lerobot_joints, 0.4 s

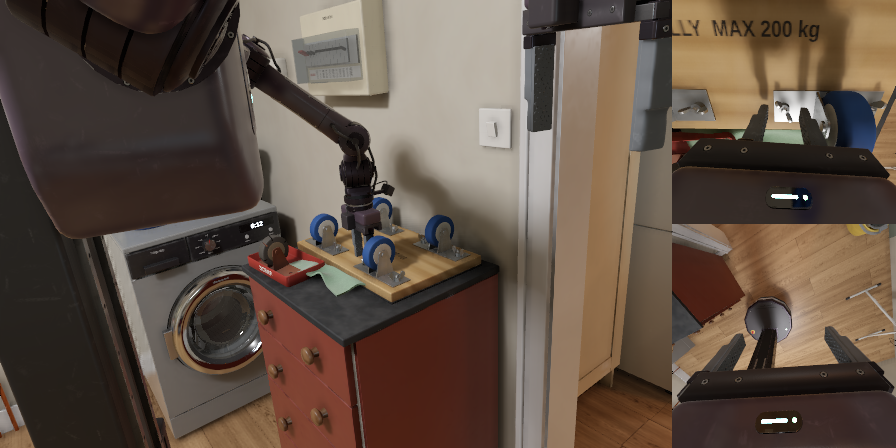R joints 141 48 -118 122 -84 34 158, 394 -202 441, 0 0 -100, 0 -100 0, 110. L joints 72 75 -113 83 -49 0 -67, 374 500 58, 0 0 -100, 25 -97 0, 42. Torso joints 937. Base. Camera 115 -538 513, 18 93 -33, 97 -22 -11
{"right_j1.pos": 141.0, "right_j2.pos": 48.0, "right_j3.pos": -117.9, "right_j4.pos": 122.0, "right_j5.pos": -83.6, "right_j6.pos": 33.7, "right_j7.pos": 157.6, "right_grip.pos": 100, "left_j1.pos": 71.9, "left_j2.pos": 75.3, "left_j3.pos": -113.4, "left_j4.pos": 83.1, "left_j5.pos": -48.9, "left_j6.pos": -0.3, "left_j7.pos": -66.8, "left_grip.pos": 38, "t1.pos": 937.4, "forward.pos": 0.0, "left.pos": 0.0, "turn_left.pos": 0.0}

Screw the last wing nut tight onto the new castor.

{"right_j1.pos": 140.9, "right_j2.pos": 48.0, "right_j3.pos": -117.9, "right_j4.pos": 121.9, "right_j5.pos": -83.6, "right_j6.pos": 33.7, "right_j7.pos": 157.6, "right_grip.pos": 100, "left_j1.pos": 71.9, "left_j2.pos": 75.3, "left_j3.pos": -113.3, "left_j4.pos": 83.0, "left_j5.pos": -49.1, "left_j6.pos": -0.1, "left_j7.pos": -66.8, "left_grip.pos": 2, "t1.pos": 937.3, "forward.pos": 0.0, "left.pos": 0.1, "turn_left.pos": 0.0}
